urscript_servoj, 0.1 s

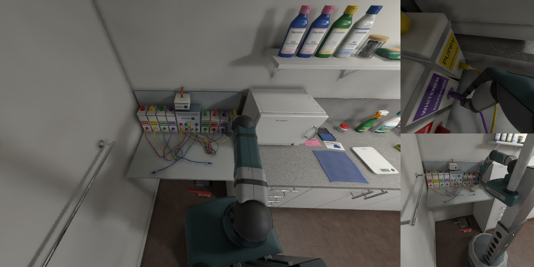R joints 16 77 68 7 109, 741 -172 905, 69 39 -61, -16 -74 -66, 0, tips 12 39 124, 16 57 126, 7 45 63. Torso joints 842. Base. Head -10 49. Camera 11 160 1790, 64 -11 -76, -17 -99 0
servoj([0.2846, 1.3373, 1.1934, 0.1235, 1.9065])
rq_move(255)
set_thumb([0.012, 0.039, 0.124])
set_index([0.016, 0.057, 0.126])
set_middle([0.007, 0.045, 0.063])
set_torso([0.842])
set_base([0.000, 0.000, 0.0000])
set_head([-0.1695, 0.8610])

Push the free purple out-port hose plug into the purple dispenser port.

servoj([0.2774, 1.3641, 1.1210, 0.1447, 1.9109])
set_thumb([0.016, 0.044, 0.122])
set_index([0.018, 0.047, 0.123])
set_middle([0.007, 0.045, 0.064])
